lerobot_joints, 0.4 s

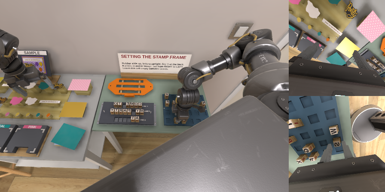R joints 71 57 -113 129 -64 -32 97, 302 -343 55, 0 0 -100, -87 50 0, 33. L joints 94 2 -133 30 -69 38 118, 701 236 205, 1 0 -100, -10 -100 0, 110. Torso joints 838. Base. Head -28 55. Camera 113 -34 717, 50 -27 -82, -47 -88 0
{"right_j1.pos": 71.0, "right_j2.pos": 57.0, "right_j3.pos": -113.1, "right_j4.pos": 129.4, "right_j5.pos": -64.2, "right_j6.pos": -32.2, "right_j7.pos": 96.9, "right_grip.pos": 30, "left_j1.pos": 93.6, "left_j2.pos": 2.1, "left_j3.pos": -133.2, "left_j4.pos": 29.5, "left_j5.pos": -68.6, "left_j6.pos": 38.4, "left_j7.pos": 118.0, "left_grip.pos": 100, "t1.pos": 838.2, "forward.pos": 0.0, "left.pos": 0.0, "turn_left.pos": 0.0, "pan.pos": -28.4, "tilt.pos": 55.5}

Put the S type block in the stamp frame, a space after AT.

{"right_j1.pos": 67.4, "right_j2.pos": 56.6, "right_j3.pos": -113.0, "right_j4.pos": 126.0, "right_j5.pos": -60.7, "right_j6.pos": -33.9, "right_j7.pos": 93.3, "right_grip.pos": 30, "left_j1.pos": 93.6, "left_j2.pos": 2.2, "left_j3.pos": -133.0, "left_j4.pos": 29.7, "left_j5.pos": -68.7, "left_j6.pos": 38.2, "left_j7.pos": 118.0, "left_grip.pos": 100, "t1.pos": 838.3, "forward.pos": 0.0, "left.pos": 0.0, "turn_left.pos": 0.0, "pan.pos": -28.3, "tilt.pos": 55.5}
